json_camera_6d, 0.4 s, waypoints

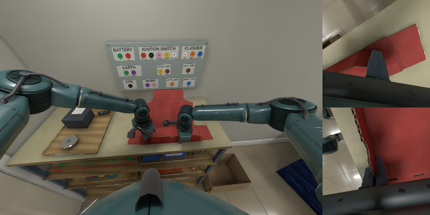R 105 182 605, 0 75 67, -7 -66 74, 3. L -84 158 586, 0 75 67, -78 -42 46, 0. Base. Camera 554, 0 -75 -66
{"right": {"position": [0.105, 0.182, 0.605], "rotation": [-0.997, 0.048, -0.056, -0.074, -0.665, 0.743], "gripper": 0.003}, "left": {"position": [-0.084, 0.158, 0.586], "rotation": [-0.624, 0.519, -0.584, -0.781, -0.418, 0.464], "gripper": 0.000}, "base": [0.000, 0.000, 0.000]}

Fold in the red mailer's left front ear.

{"right": {"position": [0.105, 0.183, 0.605], "rotation": [-0.997, 0.056, -0.061, -0.083, -0.661, 0.746], "gripper": 0.000}, "left": {"position": [-0.056, 0.143, 0.602], "rotation": [-0.825, 0.376, -0.423, -0.566, -0.552, 0.612], "gripper": 0.000}, "base": [0.000, 0.000, 0.000]}
